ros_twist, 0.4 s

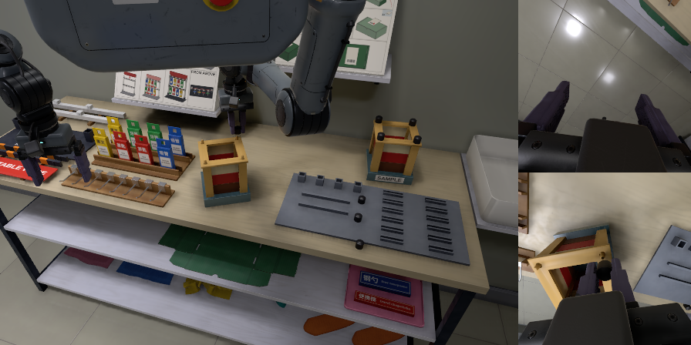R 425 -90 981, 0 0 -100, 8 -100 0, 20. L 151 321 1050, 0 0 -100, 0 -100 0, 94. Base. Camera -544 -45 1555, 79 -9 -61, -12 -99 -1

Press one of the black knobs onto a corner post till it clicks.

right_twist: {linear: {x: 0.017, y: 0.007, z: -0.015}, angular: {x: 0.00, y: 0.00, z: 0.00}}
right_gripper: {position: 0.000}
left_twist: {linear: {x: 0.000, y: 0.000, z: 0.000}, angular: {x: 0.00, y: 0.00, z: 0.00}}
left_gripper: {position: 0.094}
cmd_vel: {linear: {x: 0.000, y: 0.000}, angular: {z: 0.000}}
